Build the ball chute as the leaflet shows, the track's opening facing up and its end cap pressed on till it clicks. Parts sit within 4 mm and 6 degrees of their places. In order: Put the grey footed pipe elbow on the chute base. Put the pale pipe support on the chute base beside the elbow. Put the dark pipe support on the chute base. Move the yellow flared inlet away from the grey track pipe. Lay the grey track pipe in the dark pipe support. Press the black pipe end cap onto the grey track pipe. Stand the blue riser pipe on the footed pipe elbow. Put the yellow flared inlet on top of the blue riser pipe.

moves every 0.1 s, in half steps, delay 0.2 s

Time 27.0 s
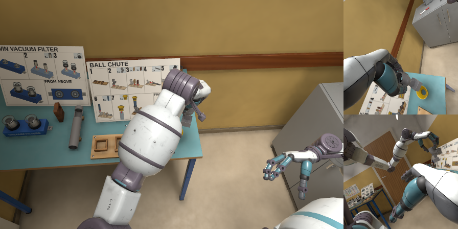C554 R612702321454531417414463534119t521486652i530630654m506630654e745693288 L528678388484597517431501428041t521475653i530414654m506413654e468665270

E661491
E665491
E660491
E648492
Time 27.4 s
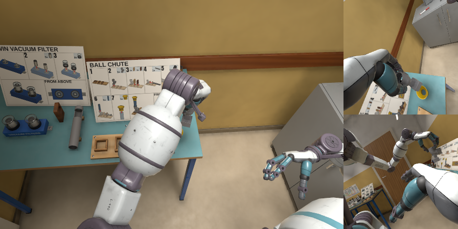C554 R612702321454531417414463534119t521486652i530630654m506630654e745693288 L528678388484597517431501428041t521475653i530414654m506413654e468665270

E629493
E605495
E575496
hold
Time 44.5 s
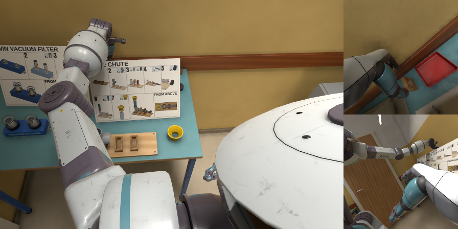C554 R555702314428531439431463563119t521486652i530630654m506630654e668693236 L430717487484597484505484401046t522488653i522396655m508446593e431644358

hold
hold
hold
hold
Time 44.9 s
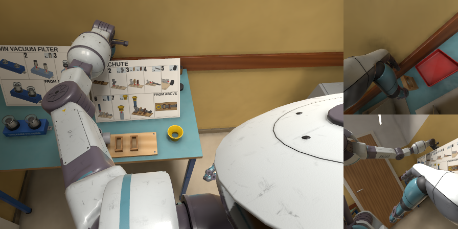C554 R555702314427531439431463563119t521486652i530630654m506630654e668693236 L430719487482597483506484402046t522488653i522396655m508446593e432644358

hold
L500502500
L500504500
hold
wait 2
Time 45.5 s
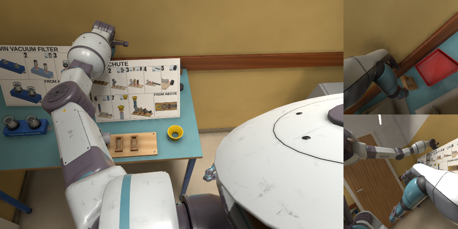C554 R555702314427531439431463563119t521486652i530630654m506630654e668693236 L430719487482597483506484402046t522488653i522396655m508446593e432644358

L496514498498500499500
L493532497
L493542497497498501500
L492542498
L492536498
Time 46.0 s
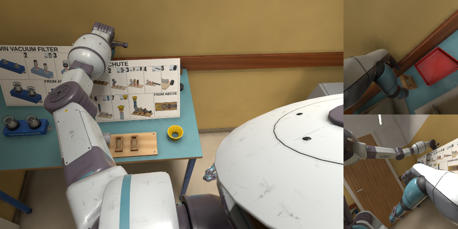C554 R555702314427531439431463563119t521486652i530630654m506630654e668693236 L429724486482597482507483402046t522488653i522396655m508446593e435646359

L493532497
L496524500
L496518500
L498512499
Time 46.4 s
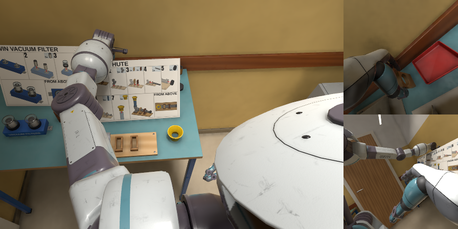C554 R555702314427531439431463563119t521486652i530630654m506630654e668693236 L427731486482597481507482402046t522488653i522396655m508446593e438648360

hold
hold
Lt500498500i500501500
Lt500495500i500504500
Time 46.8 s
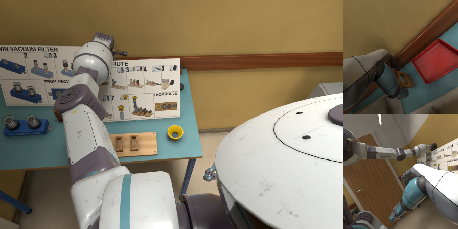C554 R555702314427531439431463563119t521486652i530630654m506630654e668693236 L427733486482597481507482402046t521488653i522396655m508446593e439649360

hold
Lt500496500i500504500
Lt500501500i500505500
Li500505500
Li500505500
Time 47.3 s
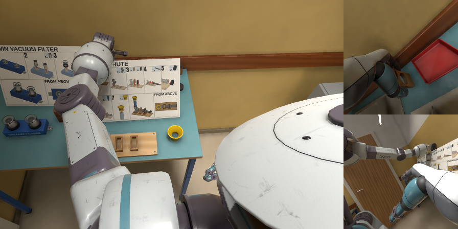C554 R555702314427531439431463563119t521486652i530630654m506630654e668693236 L427733486482597481507482402041t521484653i522400655m508446593e438649360

Li500505500
Li500505500
Li500506500
Li501506500
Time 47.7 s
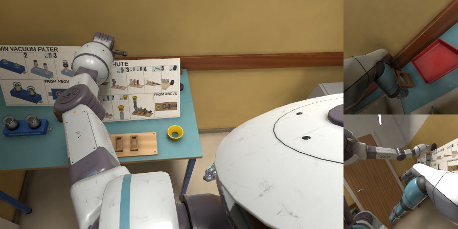C554 R555702314427531439431463563119t521486652i530630654m506630654e668693236 L427733486482597481507482402039t521486653i522407655m508446593e438649360

Lt500493500i501507499m500500499
Lt501485499i502512498m500500496
Lt501478497i502517496
Lm500500496
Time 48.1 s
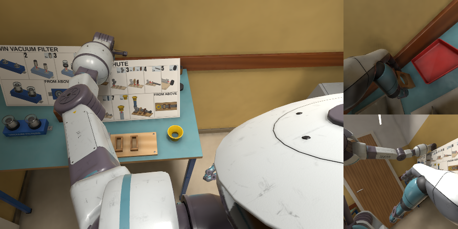C554 R555702314427531439431463563119t521486652i530630654m506630654e668693236 L427733486482597481507482402037t521485654i522410655m508446592e438649360

Lt501478497i502520496m500500496
Lm500500496
Lm500500496
Lm500500496
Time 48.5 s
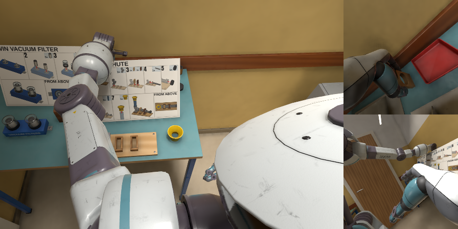C554 R555702314427531439431463563119t521486652i530630654m506630654e668693236 L427733486482597481507482402035t521483653i522409655m508446586e438649360

L500496500
L500476500m500500496
L498448499e467480491
L500424496503500499500e449472481
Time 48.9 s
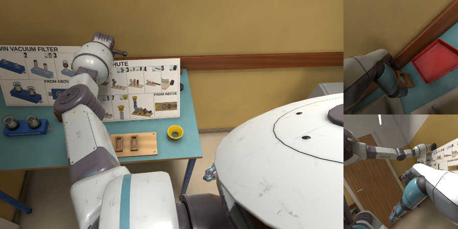C554 R555702314427531439431463563119t521486652i530630654m506630654e668693236 L427731486482597481507482402035t521483653i522409655m508446582e437648359

L502412492505500498500m500499498e441472475
L504402486507500499500e439472470
L506396483505500498500e442470469
L507392479505500498500e445468470
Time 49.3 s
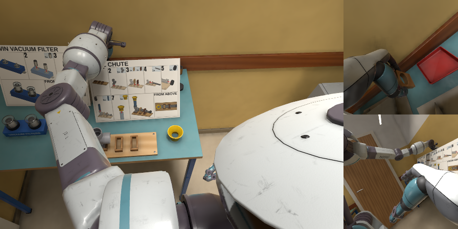C554 R555702314427531439431463563119t521486652i530630654m506630654e668693236 L427713484482597485507486401035t521483653i522409655m508445579e425643354

L510394474503500497500e450468470
L512394470503500497500e454468472
L513394467503500497500e456466471
L517398459503500497500e459468470
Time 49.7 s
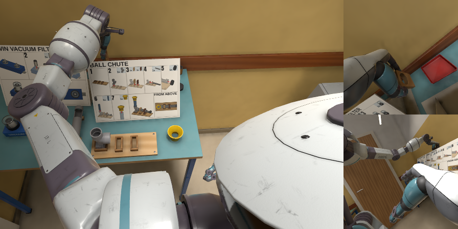C554 R555702314427531439431463563119t521486652i530630654m506630654e668693236 L429690479483598490507491401035t521483653i522409655m508445579e413636348

L519400454503500497500e461468471
L522404448
L524410443501500498500
L530418435501500498500
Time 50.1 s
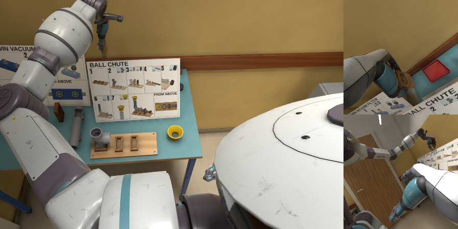C554 R555702314427531439431463563119t521486652i530630654m506630654e668693236 L433669470484598493507494400035t521483653i522409655m508445579e404629341

L533428425501500498500
L535444415501500498500e463480456
L537460407e462484454
L537484402e464494450
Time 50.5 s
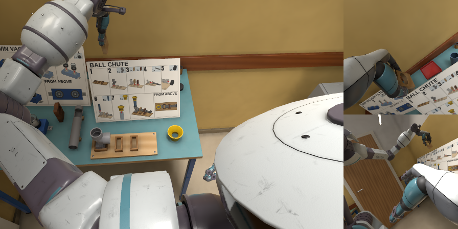C554 R555702314427531439431463563119t521486652i530630654m506630654e668693236 L439654454484599496507497400035t521483653i522409655m508445579e395625332

L536508400
L532526402496498498500t502480497m500499500
L530544406
L525560412
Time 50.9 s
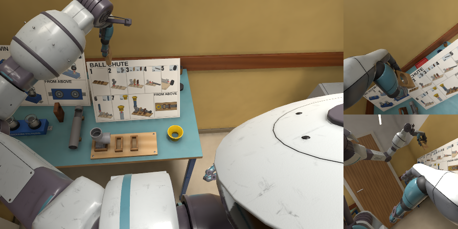C554 R555702314427531439431463563119t521486652i530630654m506630654e668693236 L446654432484599496507497400035t521483653i522409655m508445579e387626320

L521566417496500500500e476512447
L517574422494498499500
L515578425494498499500
L513584429
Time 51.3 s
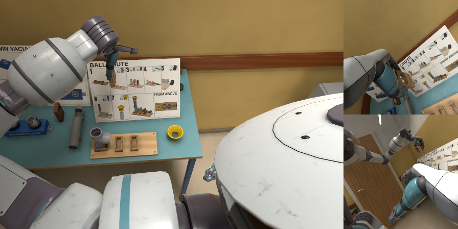C554 R555702314427531439431463563119t521486652i530630654m506630654e668693236 L451667414484599494508495400036t521483653i522409655m508444579e382629308

L511586434496500500500
L507590437494500499500
L505592441494500499500e491514463
L504594444493498501500e493514468
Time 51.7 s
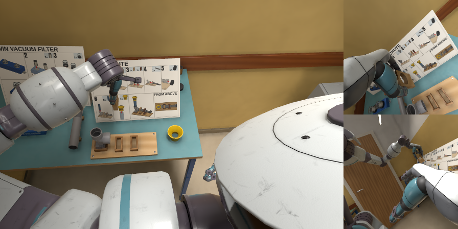C554 R555702314427531439431463563119t521486652i530630654m506630654e668693236 L453686399484598491508492401036t521483653i522409655m508444579e379634298

L504594449
L501590456496500500500
L500590462493500501500
L499576473493498501500
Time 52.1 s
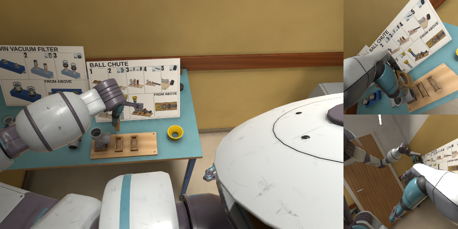C554 R555702314427531439431463563119t521486652i530630654m506630654e668693236 L453706387484598487509488401036t521483653i522409655m508444579e378638292

L500564480
L501550489496500500500
L501536494496500500500
L499518497
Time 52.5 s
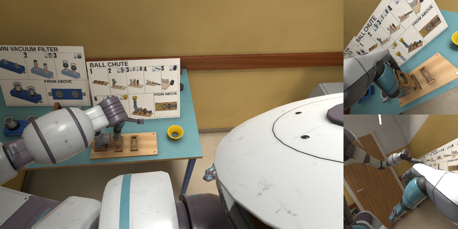C554 R555702314427531439431463563119t521486652i530630654m506630654e668693236 L453721382483597482510484402036t521483653i522409655m508444579e379643290

hold
hold
hold
hold
hold
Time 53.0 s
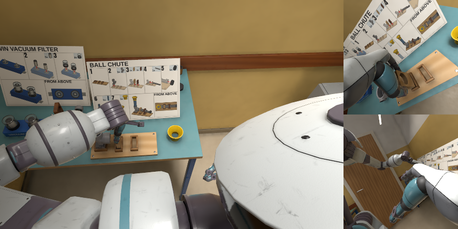C554 R555702314427531439431463563119t521486652i530630654m506630654e668693236 L453723382483597481510483402036t521483653i522409655m508444579e380644290

hold
L500498500
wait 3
L497500501
L496504500502500501500
L494508499e497492497
L496510498
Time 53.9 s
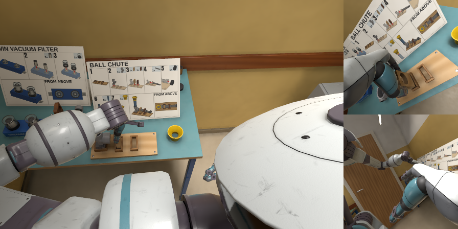C554 R555702314427531439431463563119t521486652i530630654m506630654e668693236 L453723382483597482510483402036t521483653i522409655m508444579e379644290

L500508500501500498500
L503510499
L500508500
L500510500
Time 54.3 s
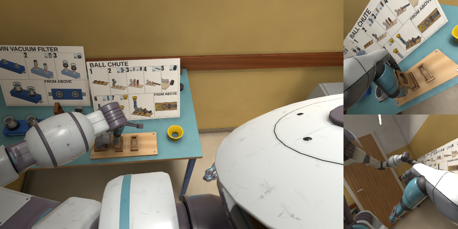C554 R555702314427531439431463563119t521486652i530630654m506630654e668693236 L452725382483597482510484402036t521483653i522409655m508444579e379643290

L500510500
L500510500
L500510500
L500510500
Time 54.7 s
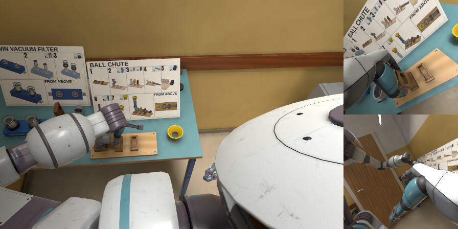C554 R555702314427531439431463563119t521486652i530630654m506630654e668693236 L452727382483597482510484402036t521483653i522409655m508444579e380644290

L500508500
L500506500
L500506500
L500506500
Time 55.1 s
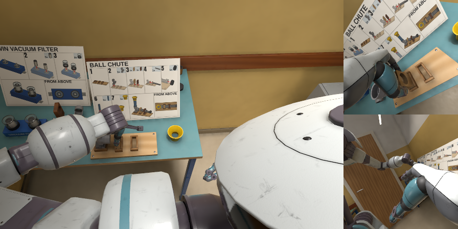C554 R555702314427531439431463563119t521486652i530630654m506630654e668693236 L452729382483597482510484402036t521483653i522409655m508444579e380645290

hold
hold
R499496502 L500500500
hold
R499498502502500501500
